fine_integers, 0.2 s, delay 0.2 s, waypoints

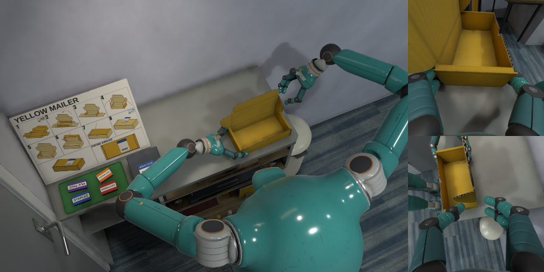R 473 -248 990, 8 58 -81, 99 -14 0, 34, tips 0 -28 145, 12 22 147, -12 23 146. L 420 -31 878, 1 -88 -48, -100 -1 0, 104, tips 0 59 146, 12 -62 147, -12 -62 147. Base. Camera -247 338 2332, 45 -16 -88, -39 -92 -4
47262,-24848,99050,-20045,-17455,-6486,3411,0,-2839,14490,1152,2230,14662,-1152,2333,14621,41957,-3098,87753,15734,-15592,9429,10442,0,5934,14597,1151,-6214,14690,-1151,-6223,14702,0,0,0

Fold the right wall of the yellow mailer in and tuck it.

46983,-25348,98531,-19668,-17423,-6661,8767,0,-5800,14535,1151,5278,14649,-1152,5338,14667,41929,-3072,87825,15665,-15568,9429,8975,0,3532,14694,1152,-4411,14916,-1151,-4213,14904,-22,-9,0
